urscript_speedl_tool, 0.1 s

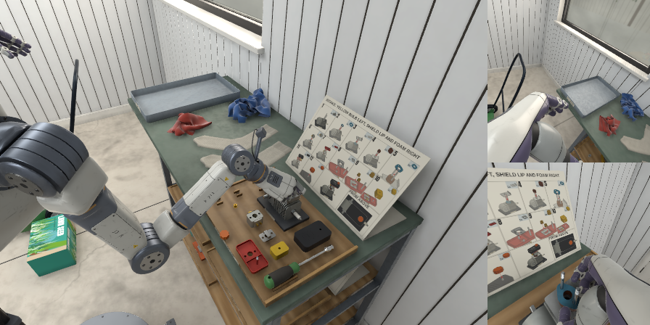R 130 628 640, 25 86 45, 88 0 -47, 26, tips 16 18 107, 16 75 108, 6 44 73, -10 40 64, -21 38 57. L -706 302 927, 76 64 8, 19 -11 -98, 96, tips 15 12 123, 21 -106 124, 4 -106 125, -13 -107 122, -28 -104 102. Camera 739, 0 63 78, 100 0 0

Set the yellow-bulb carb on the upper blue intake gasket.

speedl(in_tool([0.047, -0.001, -0.079, 0.00, 0.00, 0.00]), a=5) # right
rq_move(185) # right
set_thumb([0.000, 0.000, 0.000]) # right
set_index([0.000, 0.000, 0.000]) # right
set_middle([0.000, 0.000, 0.000]) # right
set_ring([0.000, 0.000, 0.000]) # right
set_little([0.000, 0.000, 0.000]) # right
speedl(in_tool([0.000, 0.000, 0.000, 0.00, 0.00, 0.00]), a=5) # left
rq_move(0) # left
set_thumb([0.000, 0.000, 0.000]) # left
set_index([0.000, 0.000, 0.000]) # left
set_middle([0.000, 0.000, 0.000]) # left
set_ring([0.000, 0.000, 0.000]) # left
set_little([0.000, 0.000, 0.000]) # left
